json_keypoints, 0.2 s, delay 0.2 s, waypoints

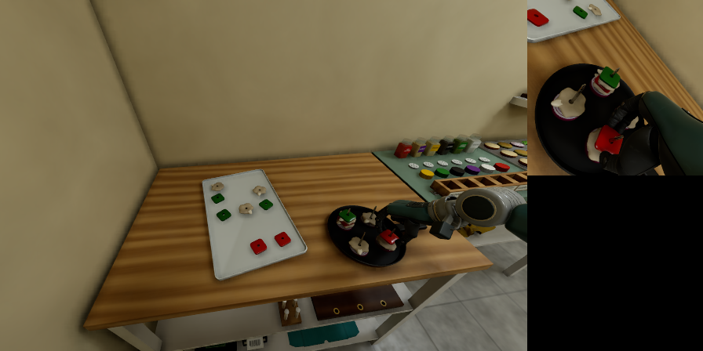R 373 -446 912, -1 0 -100, 96 26 -1, 33, tips 15 22 125, 23 70 125, 6 70 125, -10 42 57, -21 41 52. Base. Head -14 37. Camera 134 -27 1373, 77 -19 -61, -25 -97 0
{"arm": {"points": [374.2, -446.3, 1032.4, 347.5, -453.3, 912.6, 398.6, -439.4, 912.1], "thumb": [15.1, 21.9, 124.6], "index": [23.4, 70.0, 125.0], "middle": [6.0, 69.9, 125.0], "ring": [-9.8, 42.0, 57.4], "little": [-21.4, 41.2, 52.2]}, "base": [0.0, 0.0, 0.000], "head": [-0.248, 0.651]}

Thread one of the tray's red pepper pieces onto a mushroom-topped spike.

{"arm": {"points": [374.3, -445.7, 1023.8, 354.7, -450.8, 904.0, 391.9, -440.7, 903.7], "thumb": [15.2, 30.1, 123.3], "index": [22.9, 67.2, 124.5], "middle": [6.6, 67.4, 124.4], "ring": [-9.9, 42.1, 57.2], "little": [-20.6, 40.3, 52.7]}, "base": [0.6, 0.5, 0.000]}
